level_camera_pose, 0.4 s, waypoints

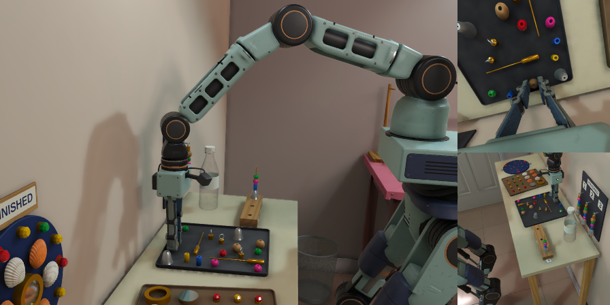R -118 469 1003, 0 100 -1, -15 -1 -99, 22. Base. Camera 499, 1 24 97, 100 -4 0
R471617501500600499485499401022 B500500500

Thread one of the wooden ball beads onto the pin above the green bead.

R476607509500600499485499401000
